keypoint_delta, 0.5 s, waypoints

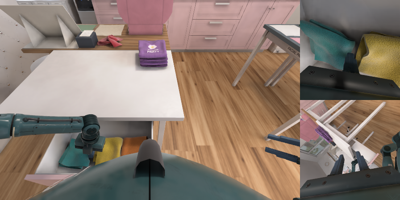R 404 425 178, -71 43 57, -1 79 -61, 37. L -276 630 212, -24 95 -22, 97 23 -6, 0. Base. Head 0 49. Camera 1290, 0 75 66, 100 0 0

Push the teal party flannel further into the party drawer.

R499500501501499499501499499 L499497497502500495502500495 B500500500
